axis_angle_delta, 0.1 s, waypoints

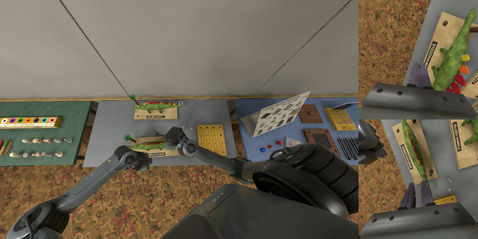R 347 -50 279, 14 15 -98, 76 -65 1, 18. L 338 127 168, -1 0 -100, 91 -40 -1, 3. Base. Camera 206 -31 996, 30 -20 -93, -56 -83 0

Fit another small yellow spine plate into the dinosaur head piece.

right position: 2.9 2.4 -5.5; rotation: -0.59 0.45 0.67 10.4
left position: 7.2 2.0 -0.4; rotation: -0.03 -0.23 0.97 0.7; gripper: 0.0
base: 0.0 0.0 0.0
